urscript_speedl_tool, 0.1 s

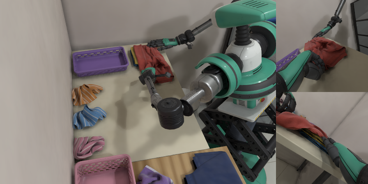R 144 1031 1423, -53 84 -10, -83 -54 -15, 29, tips 56 104 74, 26 143 97, 4 154 102, -18 145 98, -40 123 85. L 88 996 1120, 16 95 25, 3 25 -97, 0, tips 16 -46 120, 21 -58 124, 4 -56 123, -12 -55 121, -28 -58 109. Base. Camera 1772, 0 69 72, 100 0 0

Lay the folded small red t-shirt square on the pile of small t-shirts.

speedl(in_tool([0.000, 0.000, 0.000, 0.00, 0.00, 0.00]), a=5) # right
rq_move(180) # right
set_thumb([0.000, 0.000, 0.000]) # right
set_index([0.000, 0.000, 0.000]) # right
set_middle([-0.009, 0.012, -0.017]) # right
set_ring([0.000, 0.000, 0.000]) # right
set_little([0.000, 0.000, 0.000]) # right
speedl(in_tool([0.000, 0.000, 0.000, 0.00, 0.00, 0.00]), a=5) # left
rq_move(254) # left
set_thumb([-0.003, -0.015, 0.001]) # left
set_index([0.000, 0.000, 0.000]) # left
set_middle([-0.001, 0.011, -0.002]) # left
set_ring([0.000, 0.000, 0.000]) # left
set_little([0.004, 0.012, 0.000]) # left
set_base([0.000, 0.000, 0.00])
